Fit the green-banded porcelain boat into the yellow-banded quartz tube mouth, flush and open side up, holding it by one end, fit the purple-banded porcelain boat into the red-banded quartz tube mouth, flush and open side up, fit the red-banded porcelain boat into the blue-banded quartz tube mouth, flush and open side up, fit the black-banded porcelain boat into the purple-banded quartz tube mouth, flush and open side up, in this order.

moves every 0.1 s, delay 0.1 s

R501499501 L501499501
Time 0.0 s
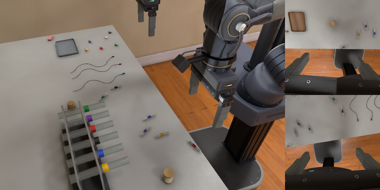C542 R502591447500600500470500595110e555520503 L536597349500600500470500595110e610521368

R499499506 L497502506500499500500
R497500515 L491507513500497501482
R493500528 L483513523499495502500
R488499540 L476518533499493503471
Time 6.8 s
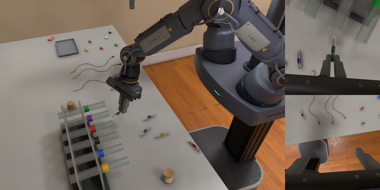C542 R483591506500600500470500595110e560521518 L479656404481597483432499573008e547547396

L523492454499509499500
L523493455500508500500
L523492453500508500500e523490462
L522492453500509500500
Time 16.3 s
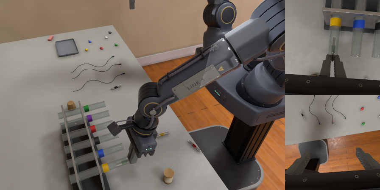C542 R483591506500600500470500595110e560521518 L490649346476597491463500593008e566544356

hold
hold
hold
hold
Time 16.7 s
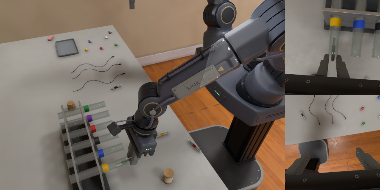C542 R483591506500600500470500595110e560521518 L490649346476597491463500593017e566544356

L503499502
L507500504
L510500504
L511499504500499500500
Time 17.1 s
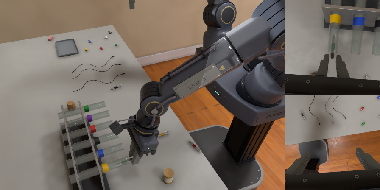C542 R483591506500600500470500595110e560521518 L492649347476597491464500593017e567544356

L509499503
L505500502
hold
hold
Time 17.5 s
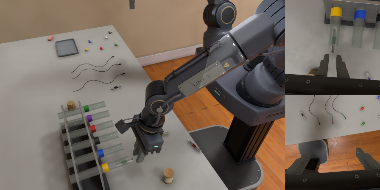C542 R483591506500600500470500595110e560521518 L494649348476597491463500593017e568542357

L501499500500500500483
hold
hold
hold
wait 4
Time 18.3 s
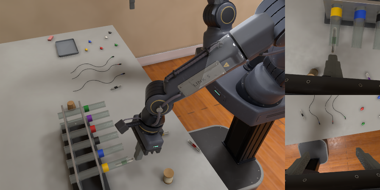C542 R483591506500600500470500595110e560521518 L494649348477597491463500593000e568542357

L500499500
L498499499
L495499498
L492499497
L492499497
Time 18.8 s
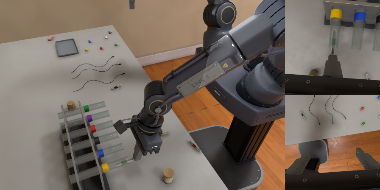C542 R483591506500600500470500595110e560521518 L493649348477597491463500593000e568542357

L494499497
L496499498
L497499498
L499499499
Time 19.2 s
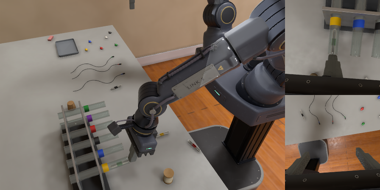C542 R483591506500600500470500595110e560521518 L490648346477597491463500593000e566544356

hold
hold
L507500508500497501500
L514501518500494501518
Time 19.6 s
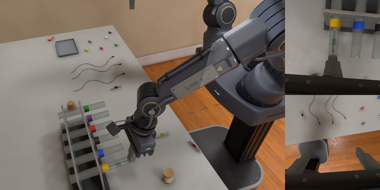C542 R483591506500600500470500595110e560521518 L489648346477597491463500593000e566544356

L518503533499490500500e499487520
L520505545499487500524e495486530
L519507550500486500500e490487538
L517508552500485500500e488489543
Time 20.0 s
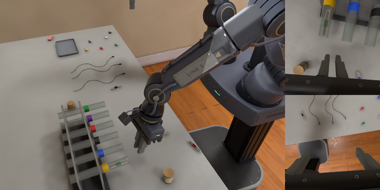C542 R483591506500600500470500595110e560521518 L496650359477597487450500587020e566539365

L515509551500485500500
L514511551500485500500
L513511547500486500500
L511512543500487500500
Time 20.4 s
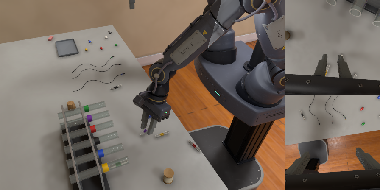C542 R483591506500600500470500595110e560521518 L503655382481597482432500573024e560535385

L508512531500490500500
L504510517500494500500
L502506507
hold
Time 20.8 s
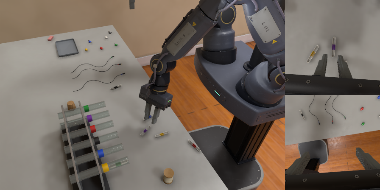C542 R483591507500600500470500595110e560521518 L506660396484596479422500563024e556537399

hold
hold
hold
L500506499
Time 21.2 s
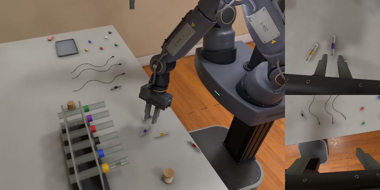C542 R483591506500600500470500595110e560521518 L506660396484596479422500562024e556537399

L499512498500499500500
L498516496
L499516495
L500512496
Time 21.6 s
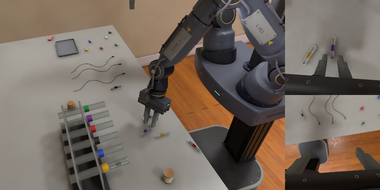C542 R483591506500600500470500595110e560521518 L505666395484597479421501562024e553540400

L500507498
hold
hold
L501500500501500500483
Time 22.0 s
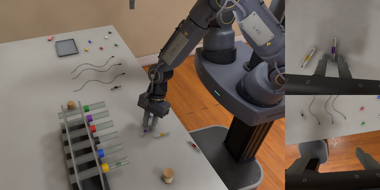C542 R483591506500600500470500595110e560521518 L504669394484597479421500562024e550543401

hold
L500500500
hold
hold
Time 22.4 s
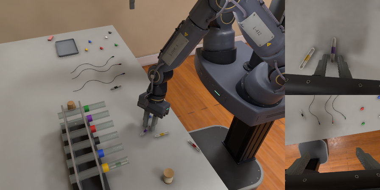C542 R483591506500600500470500595110e560521518 L504669394484597480421500562024e550543400

hold
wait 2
L501500499500500501497
L501499499
L500493499500504500500
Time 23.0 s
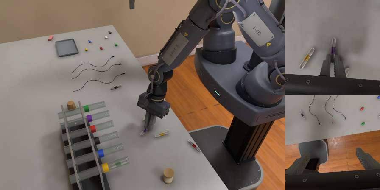C542 R483591506500600500470500595110e560521518 L504669394484597480421500562008e550543401

L498485498500508500500
L493476496500513500500
L487470493500517500500
L481469490500518500500
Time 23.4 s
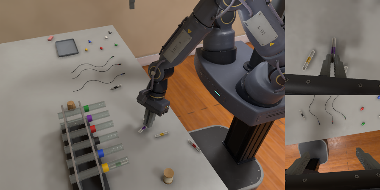C542 R483591507500600500470500595110e560521518 L503663394482597482429500570008e554539396

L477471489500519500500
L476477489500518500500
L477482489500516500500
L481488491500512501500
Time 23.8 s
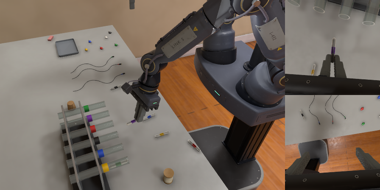C542 R483591506500600500470500595110e560521518 L493651389477597487451500587008e558537383

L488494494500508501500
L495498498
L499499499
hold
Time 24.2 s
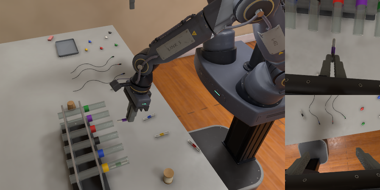C542 R483591506500600500470500595110e560521518 L487648387476596490463500593008e558539378

hold
hold
L499499500501500497500
L498499500502501494500
L497499499504501489500
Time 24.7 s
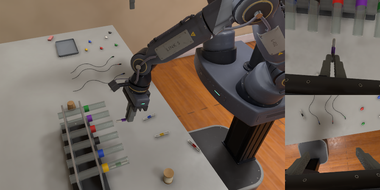C542 R483591506500600500470500595110e560521518 L486648387478597491463500593008e558540377

L495498498506501487500
L490498496504501491500
L485500494
L483501493
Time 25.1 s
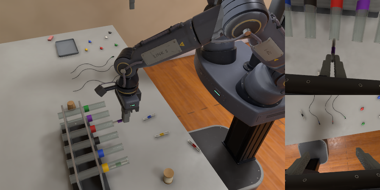C542 R483591506500600500470500595110e560521518 L482647385492600497464500593008e553547373

L484501493e490515496
L489501495e492512496
L493502497e494508499
L497501498e496504501
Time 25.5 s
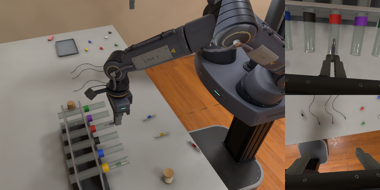C542 R483591506500600500470500595110e560521518 L476648383493600497464500593008e549552372

hold
hold
hold
L501499500500500500509
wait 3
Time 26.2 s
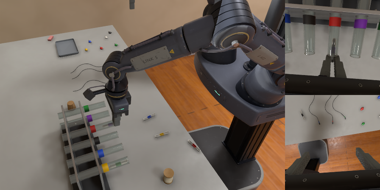C542 R483591506500600500470500595110e560521518 L475648383492600497464500593008e548553372

hold
hold
L504499501
L509499502501499500500
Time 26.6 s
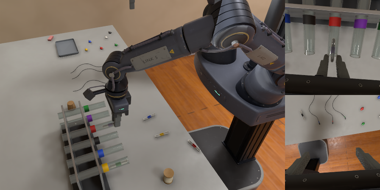C542 R483591506500600500470500595110e560521518 L475648383492600497464500593017e548553372

L513499504
L514500504500499500500
L511499503
hold
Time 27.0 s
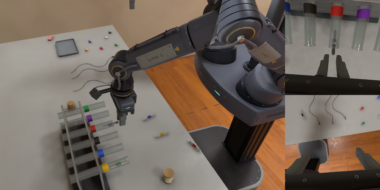C542 R483591506500600500470500595110e560521518 L480648384492600497463500593017e551550372

hold
hold
L501500501500499500483
hold
L501499500
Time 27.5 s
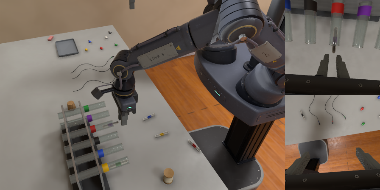C542 R483591506500600500470500595110e560521518 L481648384493600497462500593017e551549372

hold
hold
hold
L499499499
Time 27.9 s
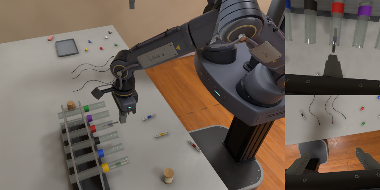C542 R483591506500600500470500595110e560521518 L481648385493600497462500593000e551549372

L497499498
L494500497
L492500497
L492499496
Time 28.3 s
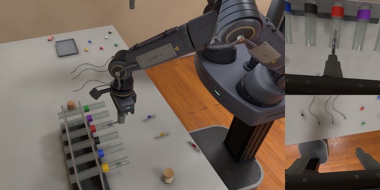C542 R483591506500600500470500595110e560521518 L479648384493600497462500593000e550550372

L493499496
L495499497
L497500498
L499500499
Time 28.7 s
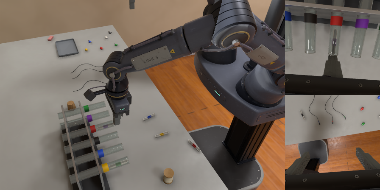C542 R483591506500600500470500595110e560521518 L476648382493600497462500593000e548553373

hold
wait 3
L501498499
hold
hold
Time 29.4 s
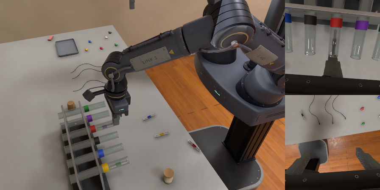C542 R483591506500600500470500595110e560521518 L475648382493600497462500593000e548553373

hold
L508500500500504501500
L516500500500508501518
L527501499500513501500
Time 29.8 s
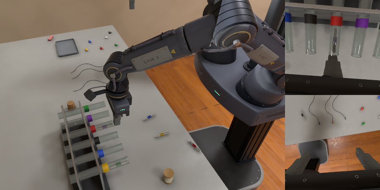C542 R483591506500600500470500595110e560521518 L477648382492600497466500594000e549552372

L533502497500516502524
L536503494500517503500
L537503493500518503500
L538503493500519502500
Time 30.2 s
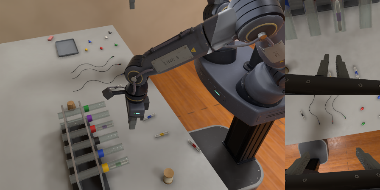C542 R483591506500600500470500595110e560521518 L491650380488599499489499599023e558545367

L536503493500518502500
L536504492500518502500
L536504492500518502500
L536504492501518502500
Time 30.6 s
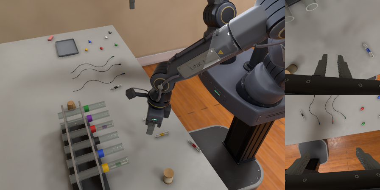C542 R483591506500600500470500595110e560521518 L505651378485599502514500599024e568540360

L536504492501518502500
L536504491501518502500
L536504492501518502500
L536505492501518502500
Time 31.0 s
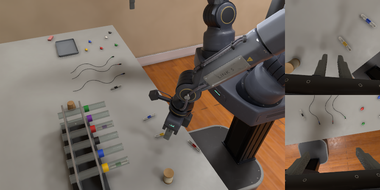C542 R483591506500600500470500595110e560521518 L520653374483598508540500591024e580537353

L536506492502518502500
L535506491502518502500e529505482
L535506491502518502500e528505483
L534507492502517502500e526506485
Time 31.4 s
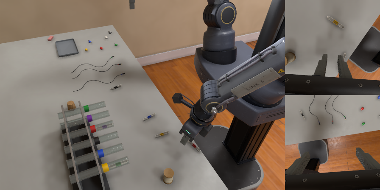C542 R483591506500600500470500595110e560521518 L535656370483597515563500577024e592537347

L530508493501515502500e522506487
L521508496501512501500
L514507498501508500500
L507504499500504500500
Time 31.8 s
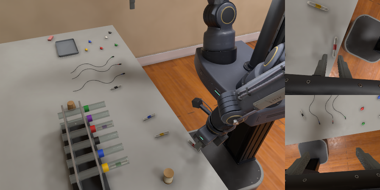C542 R483591506500600500470500595110e560521518 L548660367485597521580500560024e601540341

L502501500500501500500
hold
hold
L500505502
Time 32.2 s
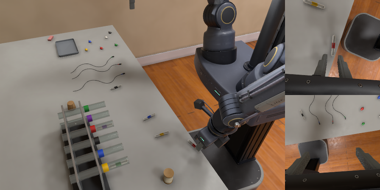C542 R483591506500600500470500595110e560521518 L549660367485597521581500558024e602541340

L500512503
L499516504
L498515504
L499511504
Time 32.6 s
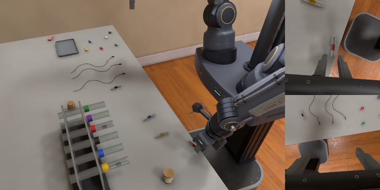C542 R483591506500600500470500595110e560521518 L548666368485597521581499558024e597543338

L500507502
hold
hold
L500500501499500500483
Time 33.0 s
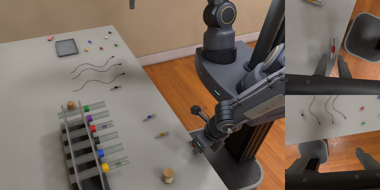C542 R483591506500600500470500595110e560521518 L548669369485597521581500559024e593545338

hold
hold
L501500500
hold
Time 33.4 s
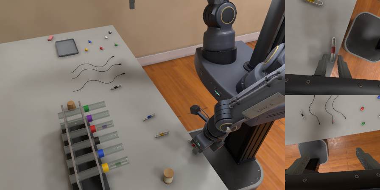C542 R483591506500600500470500595110e560521518 L548669369485597521581500558023e592545339

hold
hold
L501499500500499500497
hold
L501500500500500500500
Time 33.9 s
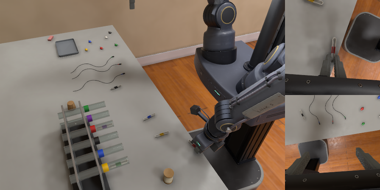C542 R483591506500600500470500595110e560521518 L548669369485597521581500559008e592545339

hold
L500499501
L499495501500497500500
L496489500500492500500
L490485499500488500500
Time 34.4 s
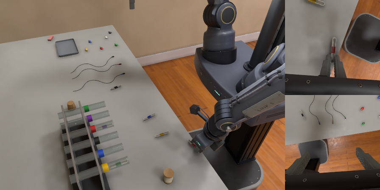C542 R483591506500600500470500595110e560521518 L547667369485597520579500562008e593544339

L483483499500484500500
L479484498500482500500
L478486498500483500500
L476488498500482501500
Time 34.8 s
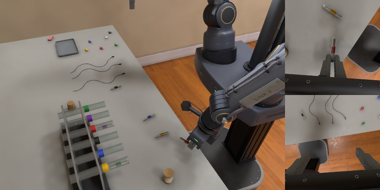C542 R483591506500600500470500595110e560521518 L539661368480597516562499579008e592539344

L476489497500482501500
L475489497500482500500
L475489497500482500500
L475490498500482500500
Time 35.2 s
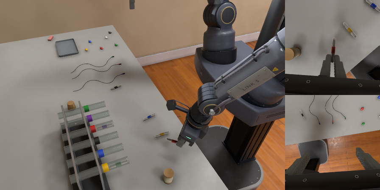C542 R483591506500600500470500595110e560521518 L528656367476597510538499592008e588536349

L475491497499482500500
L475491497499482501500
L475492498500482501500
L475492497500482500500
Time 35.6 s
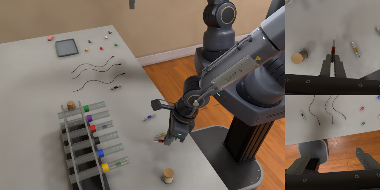C542 R483591506500600500470500595110e560521518 L517652366474597503512500599008e581534356

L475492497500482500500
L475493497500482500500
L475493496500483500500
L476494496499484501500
